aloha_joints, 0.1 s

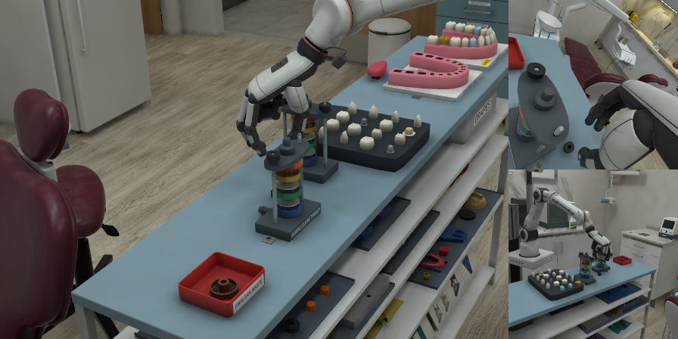R joints 14 21 89 12 45 -50, 730 -91 126, -1 1 -100, 98 18 -1, 42, tips 21 35 176, 34 98 178, 9 98 177, -14 57 94, -30 56 85. Torso joints 482. Base. Camera 558 1310 802, 14 -88 -46, -99 -13 -5
[0.247, 0.360, 1.552, 0.206, 0.793, -0.879, 0.31, 0.021, 0.035, 0.176, 0.034, 0.098, 0.178, 0.009, 0.098, 0.177, -0.014, 0.057, 0.094, -0.030, 0.056, 0.085, 0.482, 0.000, 0.000, 0.000]

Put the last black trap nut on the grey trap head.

[0.244, 0.395, 1.622, 0.295, 0.672, -0.919, 0.31, 0.021, 0.035, 0.176, 0.034, 0.098, 0.177, 0.009, 0.098, 0.177, -0.014, 0.057, 0.094, -0.030, 0.056, 0.085, 0.482, 0.000, 0.000, 0.000]
